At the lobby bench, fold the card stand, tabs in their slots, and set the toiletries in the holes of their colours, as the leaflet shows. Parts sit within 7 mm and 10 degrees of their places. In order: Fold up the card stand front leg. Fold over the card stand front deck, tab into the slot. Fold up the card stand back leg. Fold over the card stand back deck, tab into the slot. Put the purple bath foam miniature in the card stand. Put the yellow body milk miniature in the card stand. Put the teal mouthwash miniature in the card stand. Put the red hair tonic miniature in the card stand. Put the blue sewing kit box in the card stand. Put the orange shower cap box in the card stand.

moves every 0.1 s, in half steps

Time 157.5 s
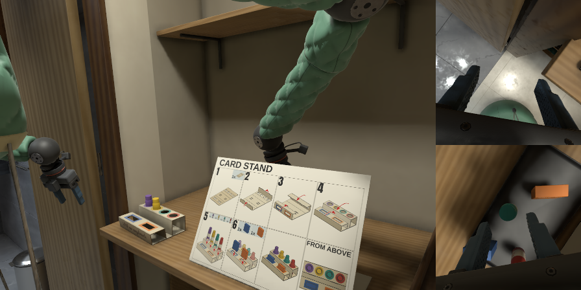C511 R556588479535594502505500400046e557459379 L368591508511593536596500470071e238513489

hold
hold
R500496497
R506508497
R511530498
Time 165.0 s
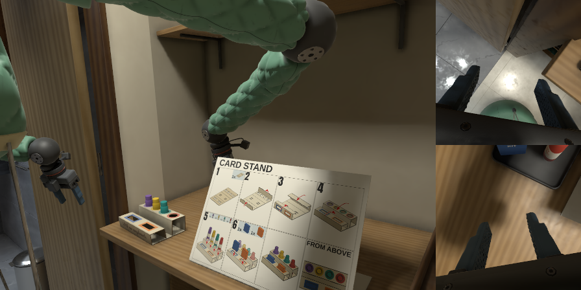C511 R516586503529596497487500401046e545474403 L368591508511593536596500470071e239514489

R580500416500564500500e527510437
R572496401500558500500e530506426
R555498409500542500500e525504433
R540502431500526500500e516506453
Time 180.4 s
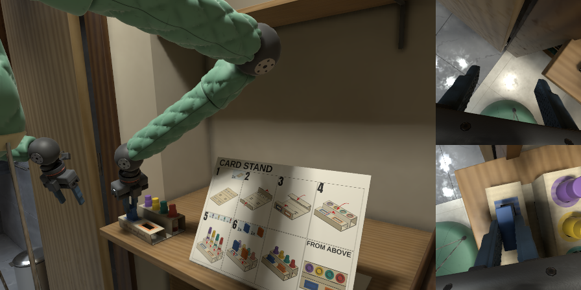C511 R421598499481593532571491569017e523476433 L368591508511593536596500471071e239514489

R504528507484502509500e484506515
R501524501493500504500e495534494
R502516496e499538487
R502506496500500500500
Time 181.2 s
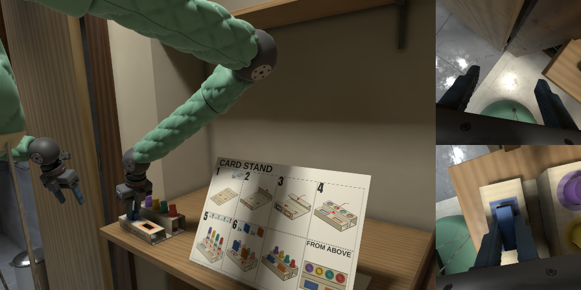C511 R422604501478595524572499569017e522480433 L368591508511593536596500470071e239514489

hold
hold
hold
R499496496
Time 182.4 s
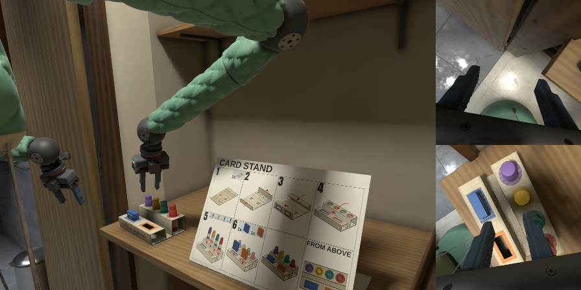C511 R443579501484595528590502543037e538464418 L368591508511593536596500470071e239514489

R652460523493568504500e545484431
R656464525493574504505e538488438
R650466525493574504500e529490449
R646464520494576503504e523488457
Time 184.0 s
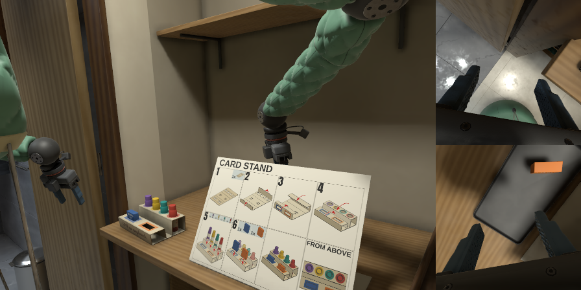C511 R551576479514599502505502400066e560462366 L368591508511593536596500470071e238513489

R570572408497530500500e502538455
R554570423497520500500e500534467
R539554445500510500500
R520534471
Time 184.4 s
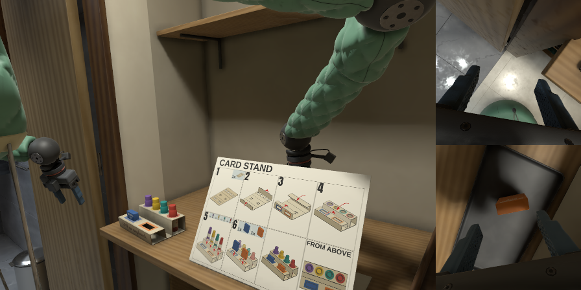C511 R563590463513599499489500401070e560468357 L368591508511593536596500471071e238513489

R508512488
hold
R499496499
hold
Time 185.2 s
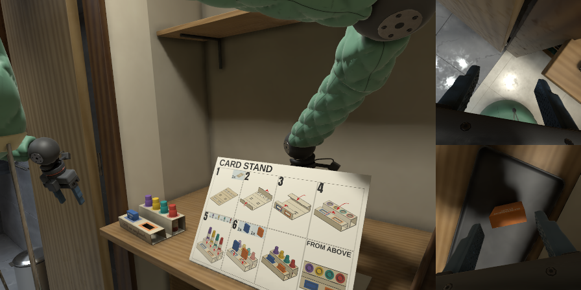C511 R565595462514599498487500401066e559471357 L368591508511593536596500470071e239513489

R506540500e492522529
R503528497e493516525
R501512499500500500480
R500504497
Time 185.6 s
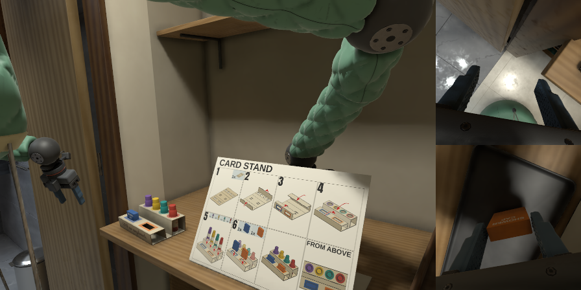C511 R566603462513599498486500401049e559474360 L368591508511593536596500470071e239513489

hold
hold
R499494499
R487458507
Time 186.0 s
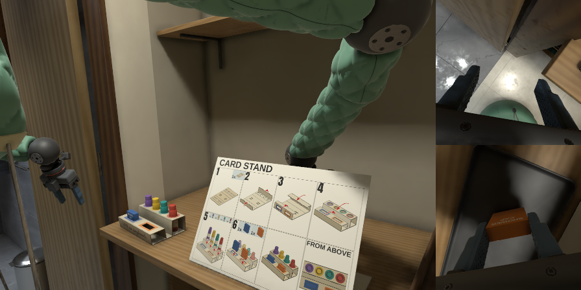C511 R565603462513599498486500401049e558474360 L368591508511593536596500470071e239513489

R474418519501498499500
R452400539501494499500e505458520
R433408557501492499500e500464544
R421418573502488496500e495470562
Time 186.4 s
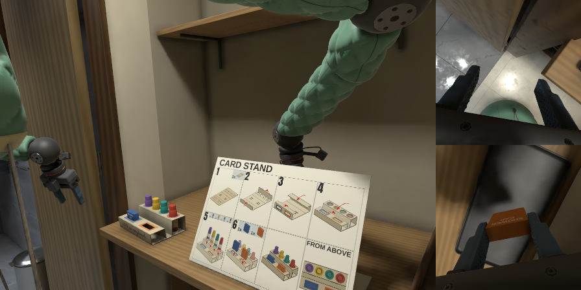C511 R556586470514599500490501401049e560466362 L368591508511593536596500471071e238513489

R415428579502486496500e490480572
R413436580503484497500e487482574
R410440580504480496500e483484581
R405442577506478495500e480488581
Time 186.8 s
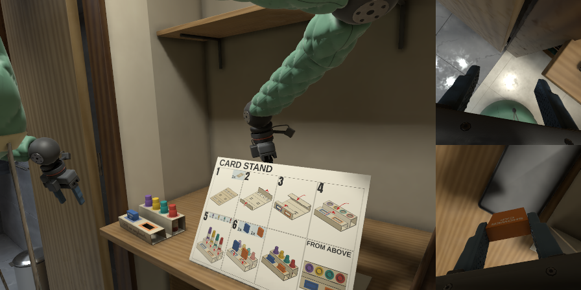C511 R538572488517598504502503400049e558461376 L368591508511593536596500470071e239513489

R402444568506478495500e478488577
R391448559506476495500e477486575
R383454548505474493500e476484574
R376464527505470493500e476490566
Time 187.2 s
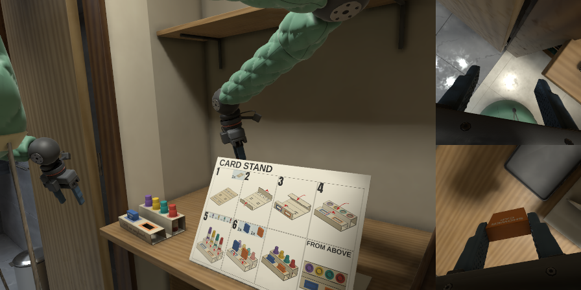C511 R519563500520597510517506402049e554457390 L368591508511593536596500470071e239513489

R370476506506470492500e478496556
R372492485507470493500e480504546
R370506471507468493500e478516544
R377520458506470495500e477524543
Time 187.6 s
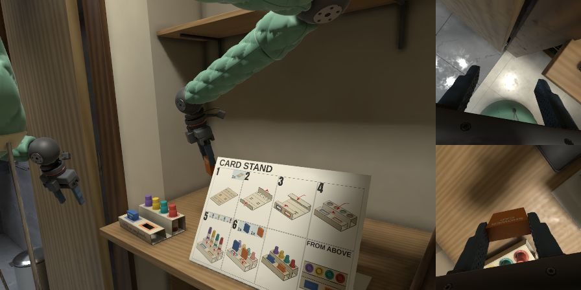C511 R491559501523596519539509408049e550456399 L368591508511593536596500470071e239514489

R379532451505472493500e474534546
R385542451505472493500e471538548
R386550450506474495500e467546550
R392560450506478495500e463560548
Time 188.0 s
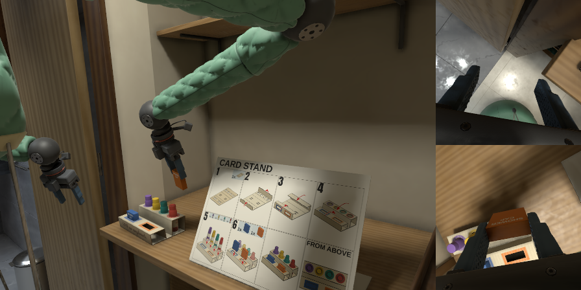C511 R466567491523593527558509419049e544464409 L368591508511593536596500471071e239514489

R396570452504480496500e456572549
R405576459503484497500e451576548
R416580468503486497500e449578545
R440568479e458562534
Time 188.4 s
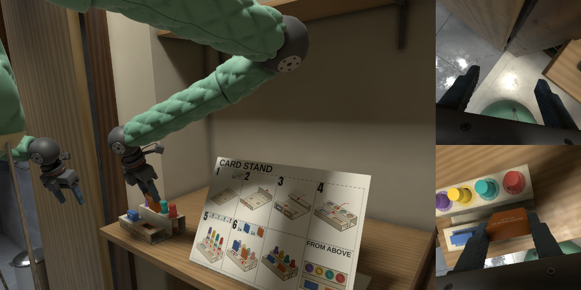C511 R445582483522592533568510428049e535479418 L368591508511593536596500470071e239514489

R466550490
R486526494500500500500
hold
hold
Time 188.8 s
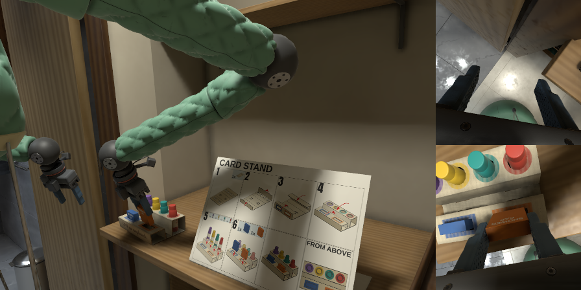C511 R438592481522592534570509429049e531485420 L368591508511593536596500470071e239514489

hold
R500506500
R499514501499498501500
R499514496
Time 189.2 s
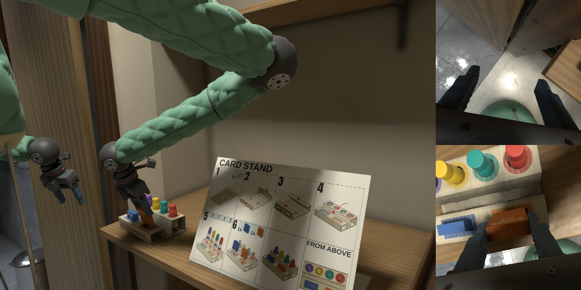C511 R438593481521592533570509430049e531486420 L368591508511593536596500470071e239514489

R500506492
R500500489
R499498487499500501500
R502502493493502504500
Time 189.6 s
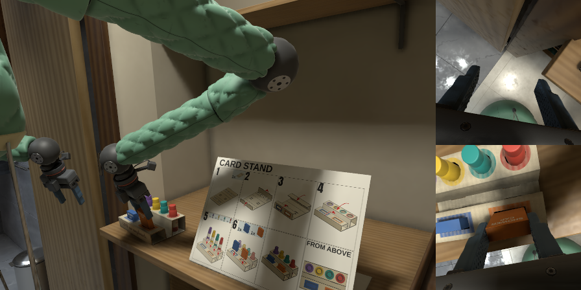C511 R438594480521592533571509430049e531487419 L368591508511593536596500470071e239514489

R504506502483502508500e498488510
R507514510474502513500
R507522513470500514500
R505528512475500512500e488502514
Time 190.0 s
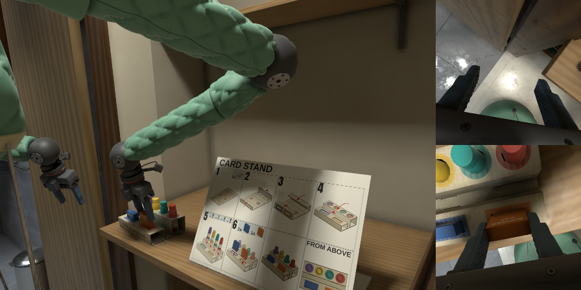C511 R439598481513598516569502428049e531485421 L368591508511593536596500470071e239514489

R503530506484500509500e487508512
R503526500e490512507
R503516497497500503500
R500504497
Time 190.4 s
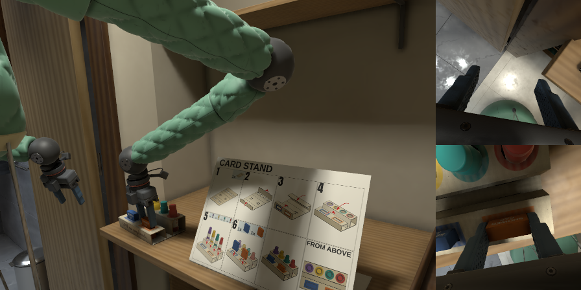C511 R440604483509599509569500428049e529487422 L368591508511593536596500470071e239514489

R500500497
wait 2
R500500497500500500513
R500498497
hold
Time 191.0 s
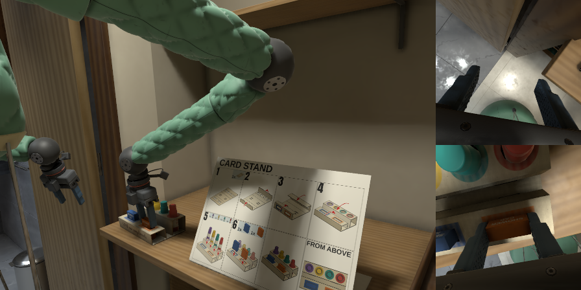C511 R440604483509599509569500428049e529487422 L368591508511593536596500470071e239514489

hold
hold
R500496497
R500480497
R499456496
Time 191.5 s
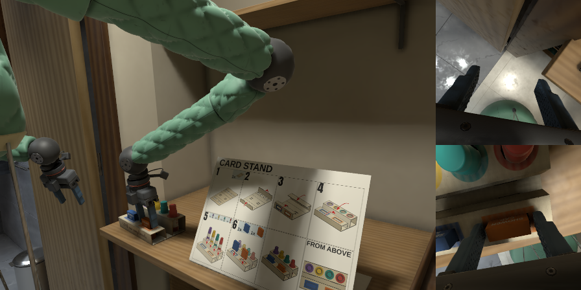C511 R440603483509599508569500428062e529487422 L368591508511593536596500470071e239514489

R495434491501500499500e508464506
R489426485e508456509
R476422474506500495508e504460513
R464428457512500489500e494476517
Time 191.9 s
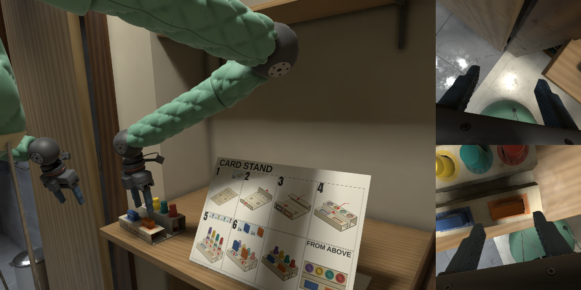C511 R437588480511599511569500428063e532478422 L368591508511593536596500470071e239514489

R453436446515500484514e483488526
R450440443515500484500e476490533
R454450447513500485503e475494534
R469464461512500489500e476498527
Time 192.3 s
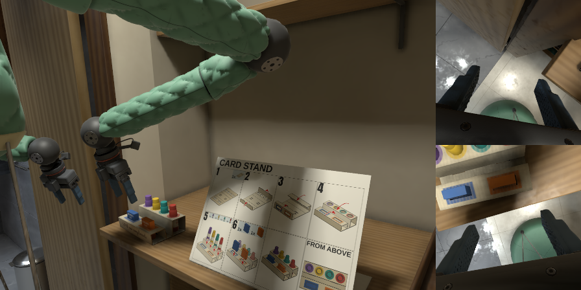C511 R428577470520596520569500428080e528476428 L368591508511593536596500470071e239514489

R481476474507502493500
R493488487
hold
hold
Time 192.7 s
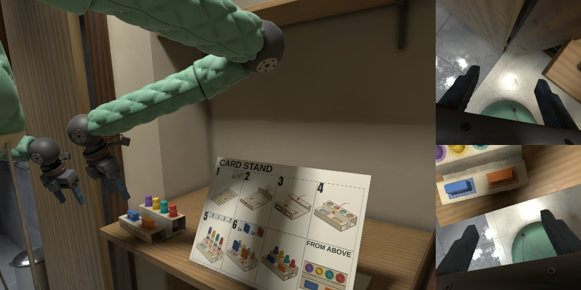C511 R425573466524594524569501427080e526476430 L368591508511593536596500470071e239514489

hold
hold
hold
hold
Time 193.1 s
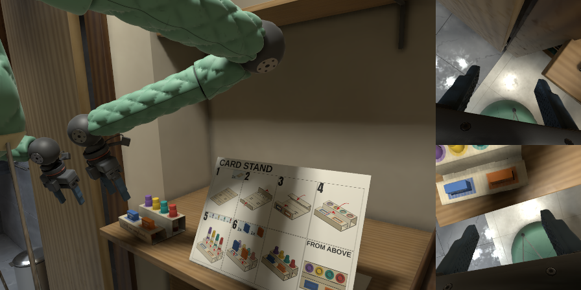C511 R425573466524594524569500427080e526476430 L368591508511593536596500470071e239514489

hold
R500498497
hold
hold
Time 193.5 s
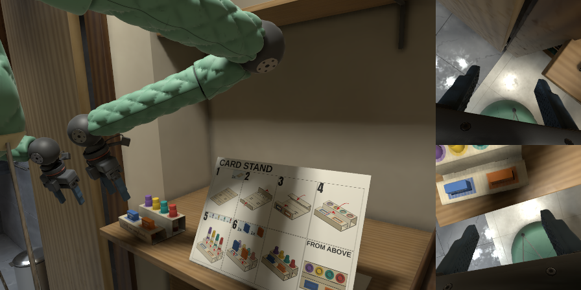C511 R425573466524594524569500427080e526476430 L368591508511593536596500470071e239514489

done
